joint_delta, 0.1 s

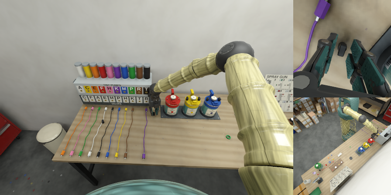R joints 103 14 37 85 -65 -44 41, 799 -63 36, -1 1 -100, 22 -98 -1, 28. Torso joints 766. Base. Camera 133 -1 819, 73 0 -68, -1 -100 0

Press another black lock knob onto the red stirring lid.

R496498498496500503499500 B500500500
